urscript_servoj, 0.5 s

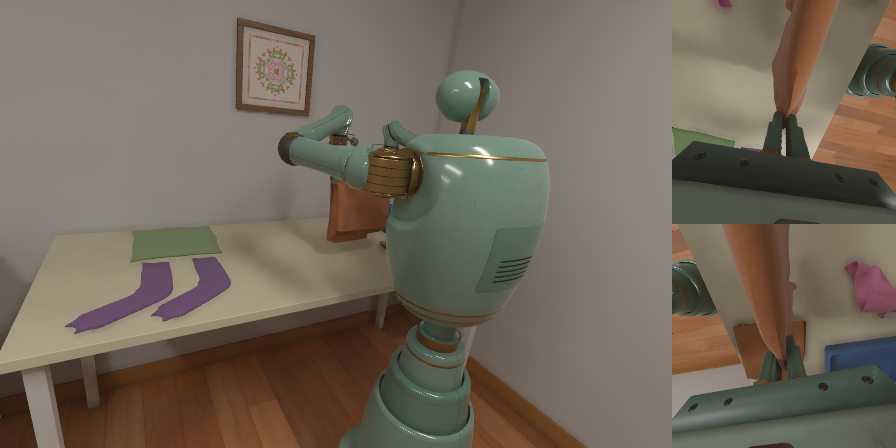R joints 90 25 -69 88 139 -141 24, 506 -120 302, -1 -1 -100, 100 4 -1, 8. L joints 96 27 -71 90 142 -139 28, 501 127 331, 1 0 -100, -100 -3 -1, 7. Torso joints 359. Base. Camera -574 745 564, 81 -49 -31, -48 -87 11
servoj([1.5766, 0.4276, -1.1982, 1.5392, 2.4196, -2.4545, 0.4131]) # right
rq_move(236) # right
servoj([1.6724, 0.4628, -1.2454, 1.5676, 2.4856, -2.4280, 0.4901]) # left
rq_move(238) # left
set_torso([0.359])
set_base([0.000, 0.000, 0.0000])

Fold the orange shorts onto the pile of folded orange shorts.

servoj([1.5761, 0.4303, -1.1965, 1.5420, 2.4197, -2.4534, 0.4135]) # right
rq_move(240) # right
servoj([1.6743, 0.4620, -1.2474, 1.5681, 2.4869, -2.4286, 0.4919]) # left
rq_move(242) # left
set_base([-0.026, -0.101, -0.0342])
